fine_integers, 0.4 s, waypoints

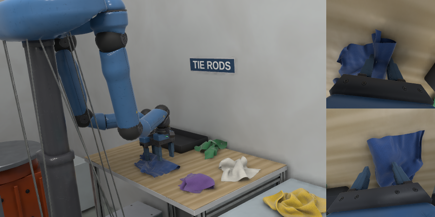R 413 -28 913, 0 0 -100, -100 1 0, 62. L 415 103 876, 0 0 -100, 100 -1 0, 38. Base. Camera -632 -1452 1544, 58 78 -22, 79 -61 -9
41276,-2767,91286,22140,-22287,-6,6248,41535,10263,87603,22271,22103,-44,3790,0,0,0

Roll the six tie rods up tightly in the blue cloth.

41279,-2770,90134,22139,-22287,-8,5948,41549,10266,87530,22253,22110,-39,3247,4,0,0
